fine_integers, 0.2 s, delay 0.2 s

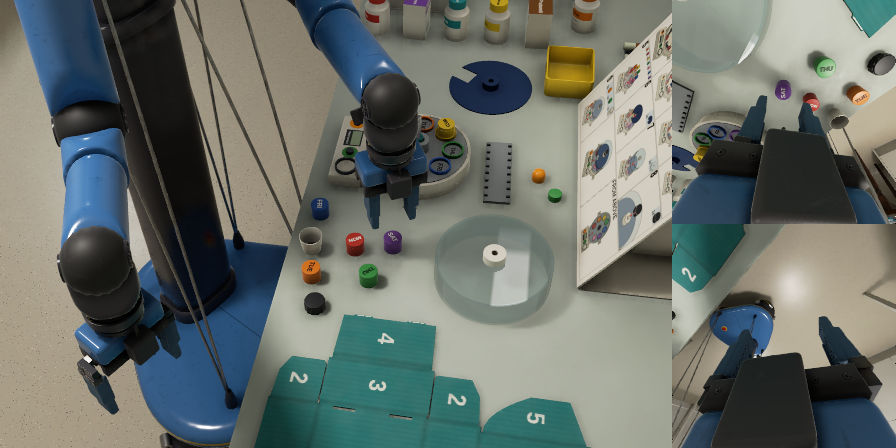R 412 -442 144, 0 0 -100, 0 -100 0, 94. L 453 9 83, 0 0 -100, -53 -85 0, 47. Base. Camera 1046 -717 1113, -47 48 -75, 75 66 -5
41163,-44212,14377,-31415,12,-2,9400,45341,932,8265,-30178,8691,71,4749,0,0,0

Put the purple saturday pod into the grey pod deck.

41151,-44180,14399,-31416,12,-8,9400,45334,1006,6238,-30354,8104,58,4749,-1,19,2
